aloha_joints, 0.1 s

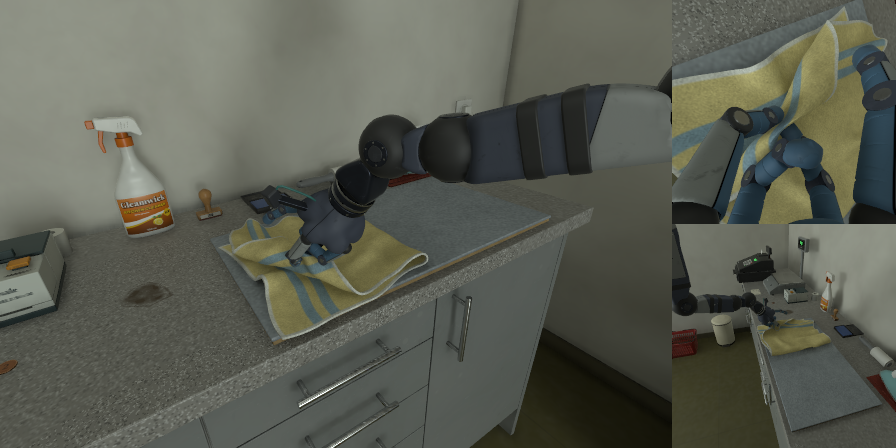R joints -41 -10 95 0 -46 90, 298 259 976, 47 41 -78, 66 -76 0, 0, tips 0 -11 148, 86 0 147, 0 4 142, 21 0 94. Torso joints 641. Base. Camera -193 299 1267, 88 -18 -43, -22 -97 -5
[-0.713, -0.174, 1.658, -0.004, -0.805, 1.574, 0.00, 0.000, -0.011, 0.148, 0.086, 0.000, 0.147, 0.000, 0.004, 0.142, 0.021, 0.000, 0.094, 0.641, 0.000, 0.000, 0.000]

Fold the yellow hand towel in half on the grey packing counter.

[-0.679, -0.189, 1.736, 0.002, -0.836, 1.570, 0.00, 0.000, -0.007, 0.146, 0.086, 0.000, 0.147, 0.000, -0.006, 0.135, 0.021, 0.000, 0.095, 0.641, 0.000, 0.000, 0.000]
